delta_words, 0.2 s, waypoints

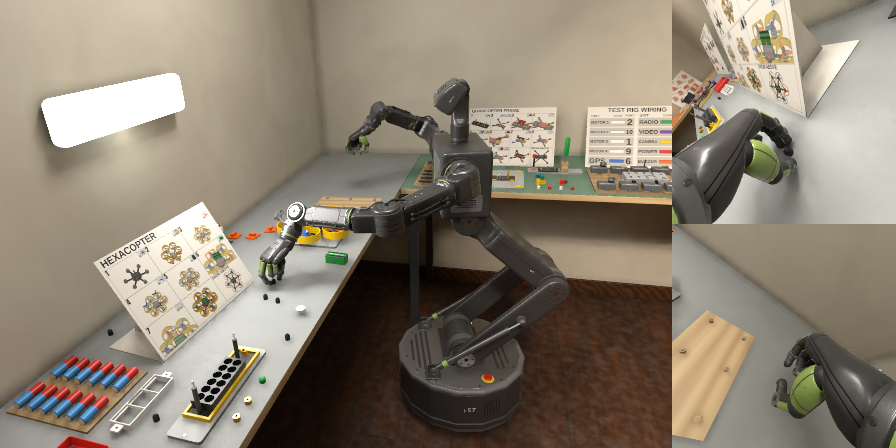R 53 580 2105, -1 100 0, -92 -1 40, 11, tips 17 29 106, 18 65 108, 6 44 74, -10 40 66, -21 39 59. L -258 754 1352, -5 100 -5, 77 7 63, 23, tips 15 -28 124, 23 -66 125, 6 -66 125, -10 -40 66, -21 -39 60. Base. Camera 1590, -3 39 92, 100 8 0

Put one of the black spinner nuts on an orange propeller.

R right 0 close 1t500500500i499500500m500500499r500500500l500500500 L down 1 tipaway 0 close 1t500500501i500500500m500500500r500501500l500500500 B500500500
